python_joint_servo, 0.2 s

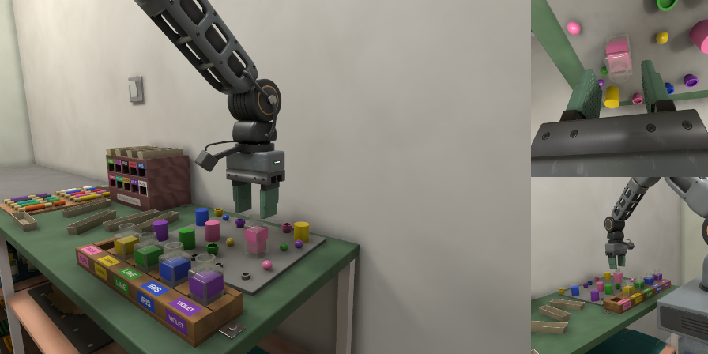R joints 8 37 94 0 49 -9, 549 -71 98, 0 0 -100, -1 100 0, 49. Torso joints 509. Base. Camera 143 -418 250, 77 61 -18, 62 -78 -1
arm.servo_j([0.144, 0.650, 1.639, 0.002, 0.856, -0.159])
arm.gripper.move(0.049)
torso.move(0.509)
base.move(0.000, 0.000, 0.000)

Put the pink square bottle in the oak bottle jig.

arm.servo_j([0.143, 0.697, 1.648, 0.002, 0.799, -0.158])
